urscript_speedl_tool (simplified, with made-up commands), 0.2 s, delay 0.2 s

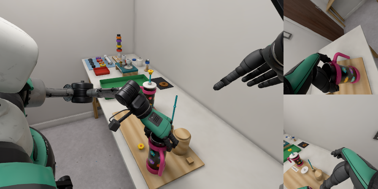R 226 161 338, -33 82 47, 82 0 58, 96, tips 15 -12 123, 21 106 124, 4 106 125, -13 107 122, -28 104 102. L 80 436 383, 17 95 26, -84 0 55, 69, tips 13 -2 125, 23 -86 126, 5 -86 125, -10 -43 56, -22 -41 51. Camera 593, 2 53 85, 100 -4 0

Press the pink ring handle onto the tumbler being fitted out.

right: speedl(in_tool([0.000, 0.002, 0.000, 0.00, 0.00, 0.00]), a=5)
right: rq_move(0)
right: set_thumb([0.000, 0.000, 0.000])
right: set_index([0.000, 0.000, 0.000])
right: set_middle([0.000, 0.000, 0.000])
right: set_ring([0.000, 0.000, 0.000])
right: set_little([0.000, 0.000, 0.000])
left: speedl(in_tool([-0.004, 0.001, 0.000, -0.01, 0.02, 0.00]), a=5)
left: rq_move(110)
left: set_thumb([0.000, 0.000, 0.000])
left: set_index([0.000, 0.000, 0.000])
left: set_middle([0.000, 0.000, 0.000])
left: set_ring([0.000, 0.000, 0.000])
left: set_little([0.000, 0.000, 0.000])
